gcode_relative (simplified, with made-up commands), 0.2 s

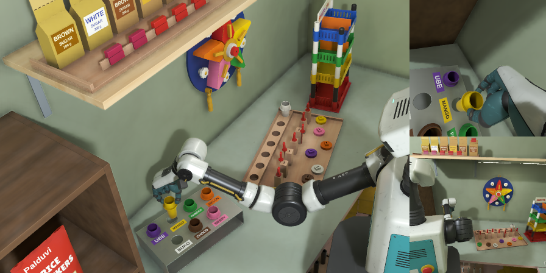R 679 -98 159, -1 0 -100, 98 21 -1, 20, tips 15 22 124, 15 68 126, 7 45 63, -10 42 56, -22 42 51. Base. Camera 119 746 1250, 33 -69 -65, -93 -35 -10

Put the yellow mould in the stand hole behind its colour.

G91 G1 X1.0 Y2.0 Z-1.9 A0.0 B0.0 C0.0 S4.7
